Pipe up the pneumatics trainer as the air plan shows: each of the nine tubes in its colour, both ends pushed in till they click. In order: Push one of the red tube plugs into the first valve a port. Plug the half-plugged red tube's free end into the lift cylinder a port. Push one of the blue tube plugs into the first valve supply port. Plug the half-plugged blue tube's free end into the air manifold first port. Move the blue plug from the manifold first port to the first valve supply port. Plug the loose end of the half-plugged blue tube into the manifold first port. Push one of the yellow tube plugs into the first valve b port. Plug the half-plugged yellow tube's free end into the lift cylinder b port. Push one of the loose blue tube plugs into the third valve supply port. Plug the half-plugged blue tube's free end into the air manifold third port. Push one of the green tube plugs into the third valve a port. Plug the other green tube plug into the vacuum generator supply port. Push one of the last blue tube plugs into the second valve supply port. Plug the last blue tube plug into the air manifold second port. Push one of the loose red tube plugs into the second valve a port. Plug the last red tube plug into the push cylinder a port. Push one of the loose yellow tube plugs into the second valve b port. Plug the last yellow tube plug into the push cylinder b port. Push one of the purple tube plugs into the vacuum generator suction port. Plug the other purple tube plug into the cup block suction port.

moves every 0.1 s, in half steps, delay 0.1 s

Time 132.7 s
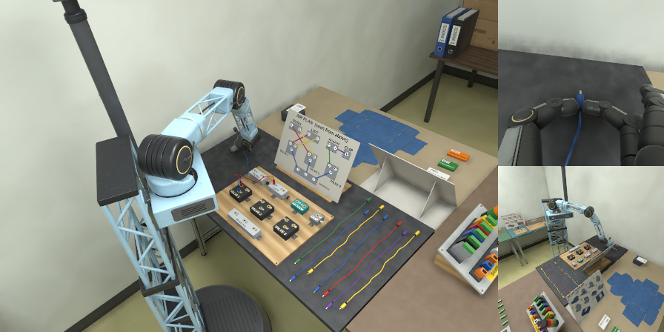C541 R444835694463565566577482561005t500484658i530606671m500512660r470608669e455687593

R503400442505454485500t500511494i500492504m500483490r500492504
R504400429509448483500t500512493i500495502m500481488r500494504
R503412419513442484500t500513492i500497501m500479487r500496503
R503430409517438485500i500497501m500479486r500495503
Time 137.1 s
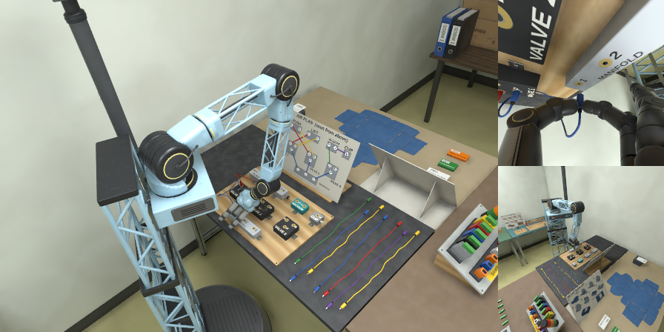C541 R444827553436572525463499407005t500484658i530594677m500512661r470594677e508665555

R502500500
R504504501
R506508501
R504508501
R502508500
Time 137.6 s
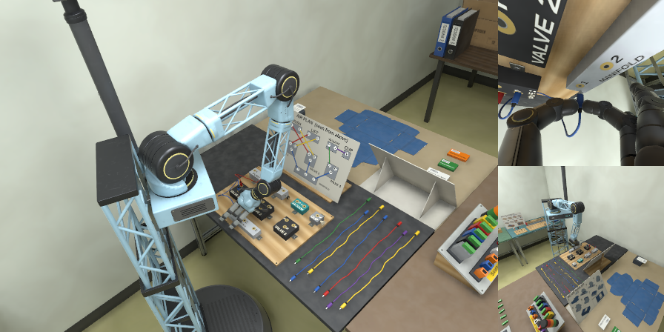C541 R444828553436572525463499407005t500484658i530594677m500512661r470594677e508665555

R500510498
R500510498
R500510498
R500508500
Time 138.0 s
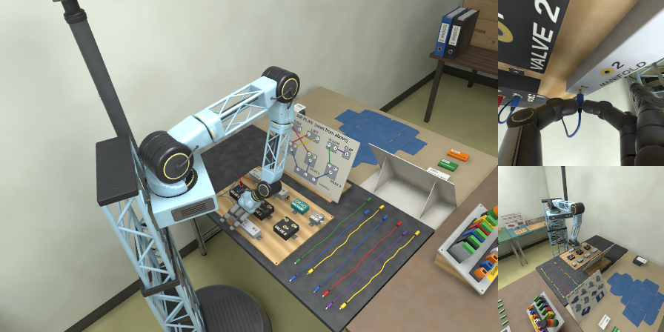C541 R445830553435572525463499407005t500484658i530594677m500512661r470594677e508667555

R500506500
R500506500t500508496m500488493r500501499
Rt500509495m500486492
R500506500t500510494m500484490
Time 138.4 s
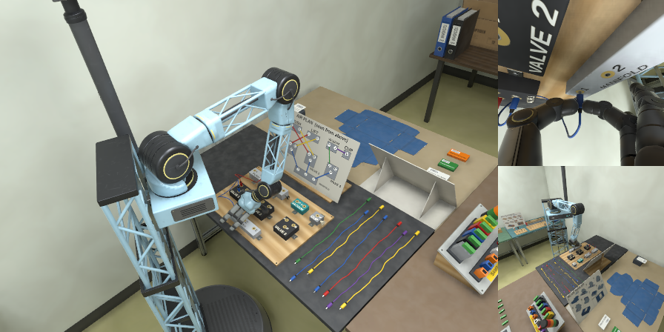C541 R445831553435572525463499407005t500483658i530594677m500512661r470594677e508668555

R500506500t500511493m500482489
R500508500t500513492m500480487
R500510500m500479487
hold
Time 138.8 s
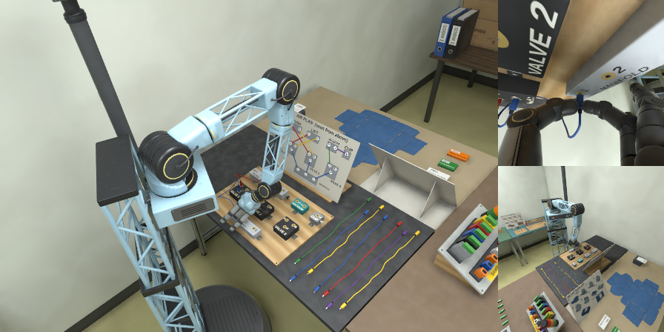C541 R445831553435572525463499407005t500484658i530594677m500512660r470595676e508669555

hold
hold
hold
hold
